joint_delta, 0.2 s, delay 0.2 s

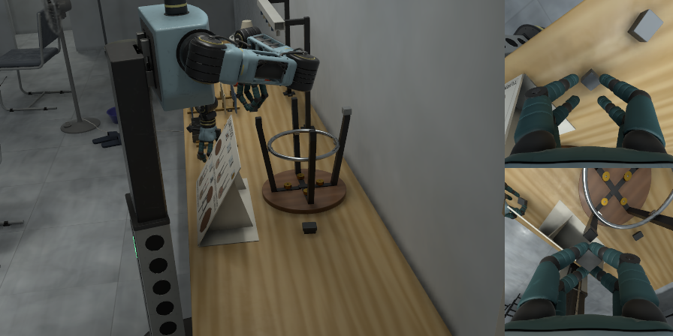R joints 73 -4 -88 101 -107 96 -20, 286 115 354, 1 0 -100, 56 -83 0, 0, tips 19 -7 130, 19 8 130, -19 6 129, -19 -5 129. L joints 18 79 -89 101 -138 30 103, 193 408 53, 0 0 -100, 63 78 0, 28, tips 19 22 131, 19 -22 131, -19 -22 131, -19 22 131. Torso joints 919. Base. Camera -217 -1565 1025, 25 85 -46, 95 -31 -5

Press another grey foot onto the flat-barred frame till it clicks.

Rt498518490i503474483m503474484r503523486 L501499501501501503499501t500499500i500501500m500500500r500500500 B500500500
